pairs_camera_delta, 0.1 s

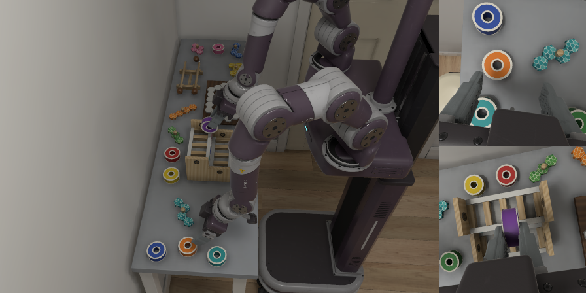R -20 -82 1308, -47 56 68, 6 -75 66, 20. L -53 230 1153, -49 48 73, 20 -75 63, 78. Base. Camera 1106, 0 -66 -75

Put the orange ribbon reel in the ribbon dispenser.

R: position x=+0 y=+0 z=+0 rotation rx=+0.0 ry=-0.1 rz=+0.1 grip=-20 | L: position x=-6 y=+20 z=-5 rotation rx=-1.7 ry=-1.6 rz=-5.1 | base forward=+0 left=+0 turn_left=+0.0
